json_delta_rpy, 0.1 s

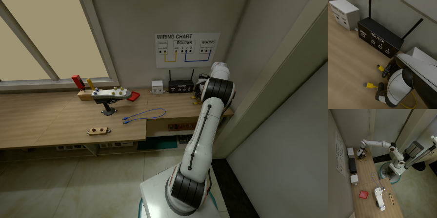R 559 -463 817, -26 23 -94, 92 -24 -32, 9, tips 24 45 154, 25 88 157, 9 62 105, -14 57 94, -30 56 85. Base. Camera 15 120 1424, 64 -30 -71, -42 -91 0

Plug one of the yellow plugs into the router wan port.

{"arm": {"position": {"x": -0.7, "y": 1.5, "z": -0.2}, "rotation": {"roll": 0.7, "pitch": -0.8, "yaw": 0.5}}}
